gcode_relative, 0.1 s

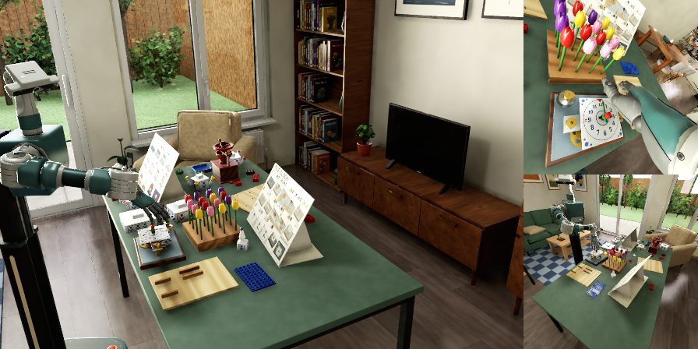R 378 122 907, -1 1 -100, 97 -25 -2, 32, tips 68 92 80, 23 138 103, 4 141 113, -17 126 113, -38 97 103. Base. Camera 899 -1566 1787, -3 92 -38, 100 1 -4

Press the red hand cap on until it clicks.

G91 G1 X0.0 Y0.0 Z0.0 A0.0 B0.0 C0.0 S24.5
M100 (thumb) 1.8 -1.8 1.7
M100 (index) -1.0 -7.1 6.6
M100 (middle) -0.5 -0.9 1.1
